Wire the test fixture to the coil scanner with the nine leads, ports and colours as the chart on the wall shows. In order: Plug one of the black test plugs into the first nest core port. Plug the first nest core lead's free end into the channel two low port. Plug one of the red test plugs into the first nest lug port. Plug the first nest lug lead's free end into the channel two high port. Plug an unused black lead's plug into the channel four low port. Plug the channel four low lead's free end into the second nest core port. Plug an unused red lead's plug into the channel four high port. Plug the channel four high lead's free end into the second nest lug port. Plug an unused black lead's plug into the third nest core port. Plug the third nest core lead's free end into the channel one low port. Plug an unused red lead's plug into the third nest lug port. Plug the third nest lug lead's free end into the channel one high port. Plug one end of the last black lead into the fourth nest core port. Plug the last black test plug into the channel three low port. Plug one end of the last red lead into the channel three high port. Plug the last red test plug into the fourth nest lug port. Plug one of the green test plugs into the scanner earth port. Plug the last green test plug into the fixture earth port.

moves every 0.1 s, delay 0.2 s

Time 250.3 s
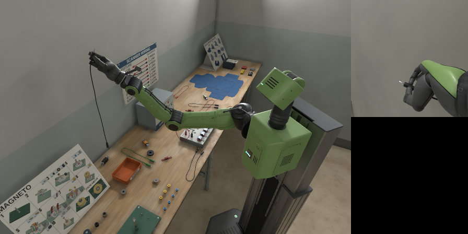C537 R415579468452434442435482574001t519535606i519556607m506545563r490543556e500672480

hold
hold
hold
hold
hold
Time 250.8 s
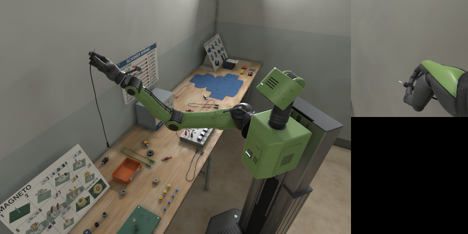C537 R415579468452434442435482574001t519535606i519556608m506545563r490543556e500672480

hold
hold
hold
B500500499
B500500491
B500500475
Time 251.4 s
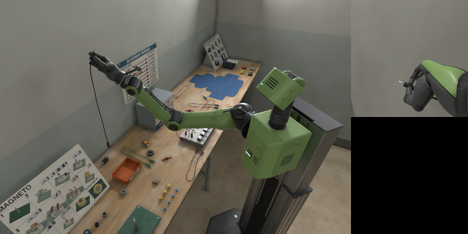C537 R415579468452434442435482574001t519535606i519556607m506545563r490543556e500672481

B500500458
R502500503 B500500445
R502500503 B500500437
R502500501 B500500433
B500500436
